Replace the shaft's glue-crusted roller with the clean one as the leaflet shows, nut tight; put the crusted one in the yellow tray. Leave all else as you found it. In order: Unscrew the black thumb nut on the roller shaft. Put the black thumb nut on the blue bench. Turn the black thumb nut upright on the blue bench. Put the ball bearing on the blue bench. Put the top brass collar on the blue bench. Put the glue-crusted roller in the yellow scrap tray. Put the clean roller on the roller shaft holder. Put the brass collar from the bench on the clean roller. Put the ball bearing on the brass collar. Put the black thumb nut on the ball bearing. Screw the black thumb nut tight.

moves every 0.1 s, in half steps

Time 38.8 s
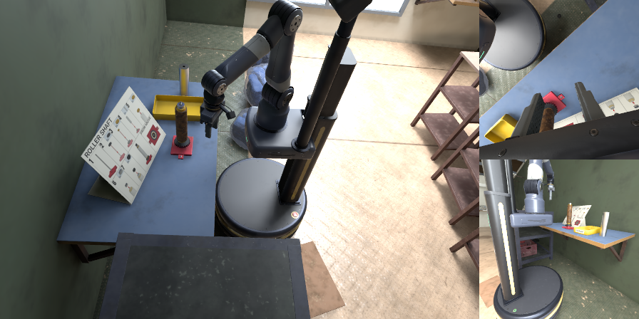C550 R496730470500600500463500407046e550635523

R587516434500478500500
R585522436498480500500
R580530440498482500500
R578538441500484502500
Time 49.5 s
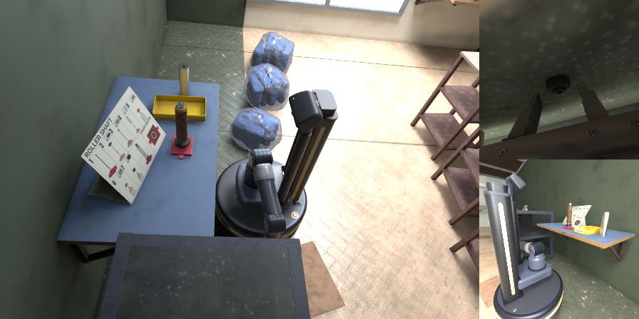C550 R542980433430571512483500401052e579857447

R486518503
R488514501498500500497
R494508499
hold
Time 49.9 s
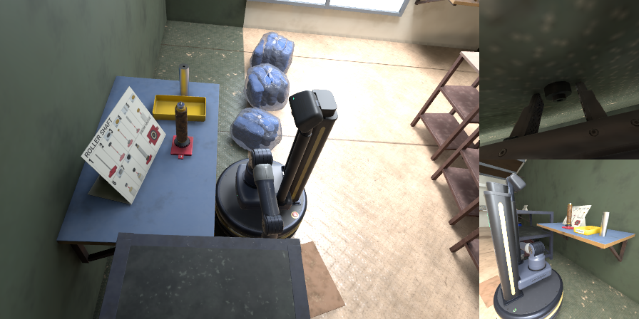C550 R540983433430571512483500401049e577860447

hold
R500498500500500500460
R500500500500500500460
R500500500500500500460
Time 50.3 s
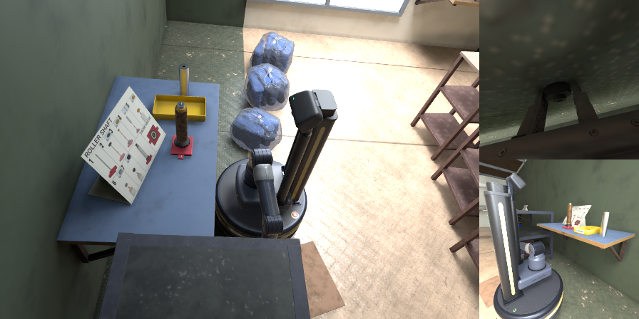C550 R540983433430571512483500401035e577860447

hold
hold
hold
R500498502
R500494502
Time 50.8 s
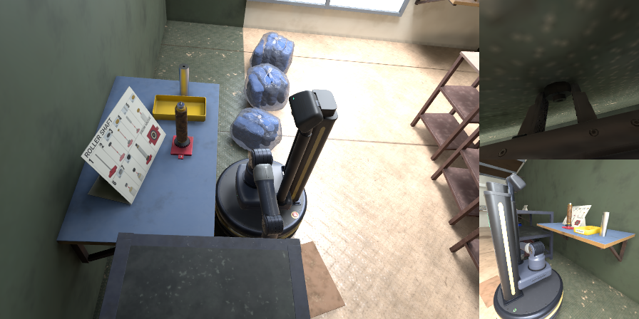C550 R540983433430571512483500401035e577860447

R500486500e500488500
R500480498e500482500
R500474500e500476502
R500468500e500470502
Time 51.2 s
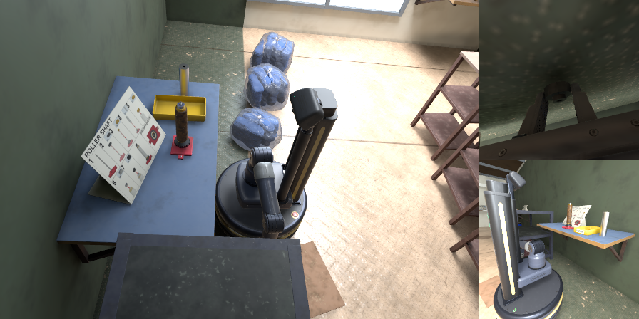C550 R540978433430571512483500401035e577856447

R500462500e500464500
R500456500e500458498
R500450500e500450498
R500450500e500452498
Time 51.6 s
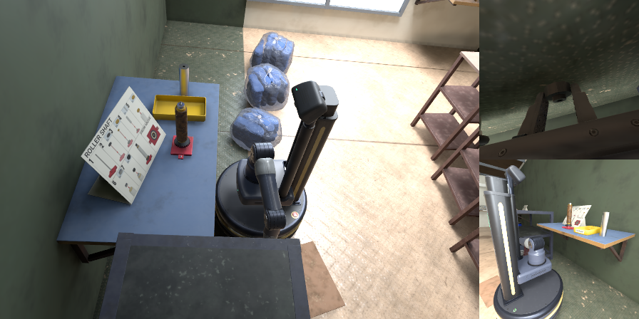C550 R540968433430571512483500401035e577846447

R500456500e500458500
R500460500e500462500
R500462500e500464500
R500464502e500466500
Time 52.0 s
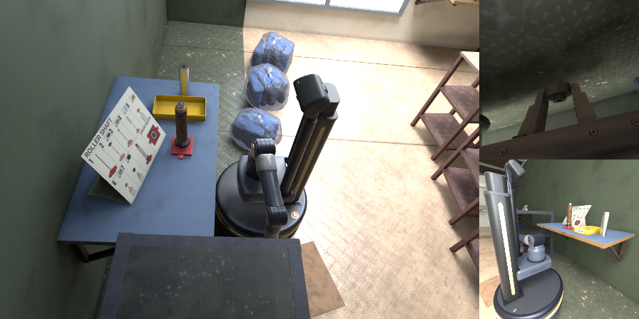C550 R540960433430571512483500401035e577837447

R500466500e500468502
R500460500e500462500
R500462500e500464500
R500464500e500466500
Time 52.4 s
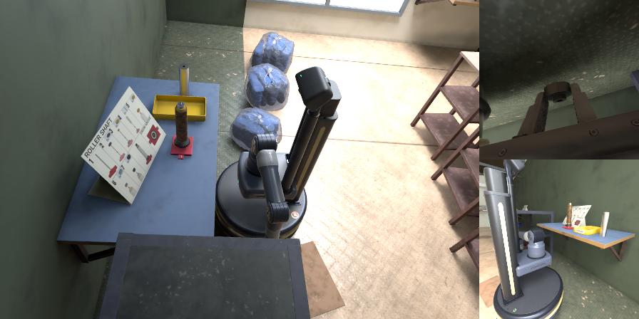C550 R540951433430571512483500401035e577829447

R500462500e500464500
R500462500e500464500
R500464502e500466502
R500462502e500464502
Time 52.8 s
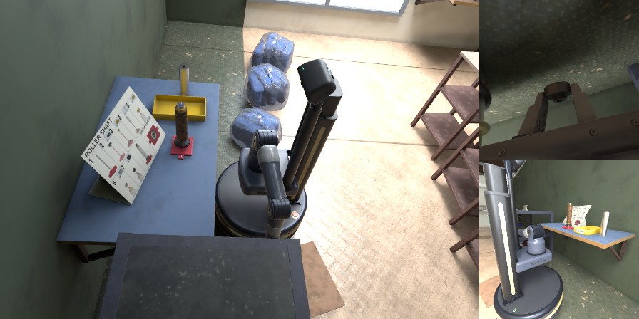C550 R540943433430571512483500401035e577821447

R500456500e500458500
R500456500e500458500
R498456500e500458500
R498458500e500460500
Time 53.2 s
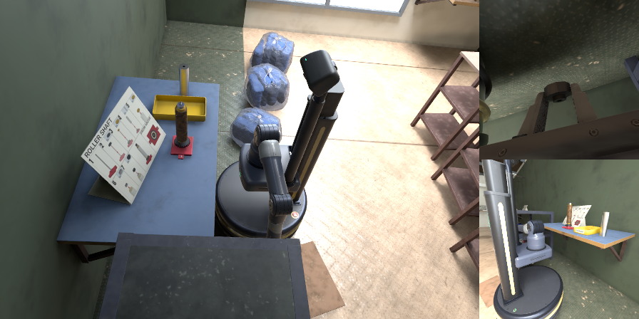C550 R540934433430571512483500401035e577812447

R500458500e500460500
R500460502e500462500
R500460500e500462500
R500464500e500466500
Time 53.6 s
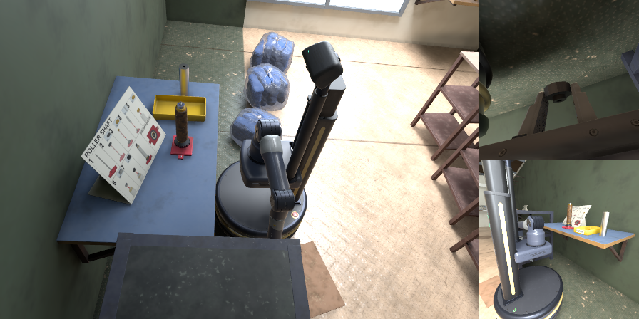C550 R540925433430571512483500401035e577803447

R500462500e500464500
R500462502e500464500
R500466500e500468502
R500458500e500460500
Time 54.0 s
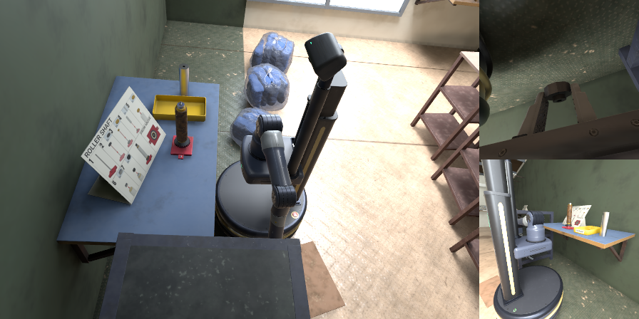C550 R540917433430571512483500401035e577795447

R500456502e500458500
R500458500e500460500
R500460500e500464500
R500462502e500464500
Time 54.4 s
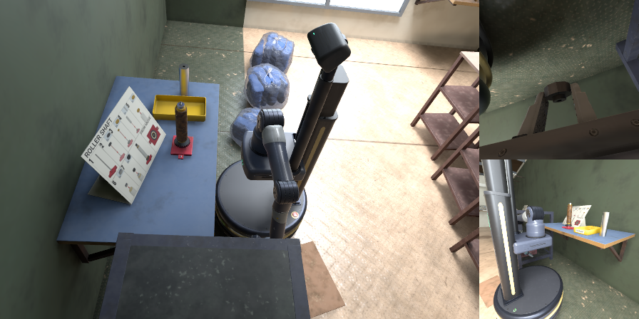C550 R540908433430571512483500401035e577786447

R500464502e500466500
R500462500e500464500
R500462500e500464500
R500462500e500464500
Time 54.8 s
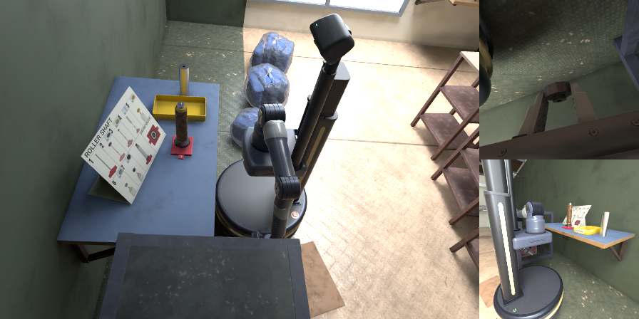C550 R540900433430571512483500401035e577778447

R500464500e500466500
R500466500e500468500
R500468502e500470502
R500462502e500464502
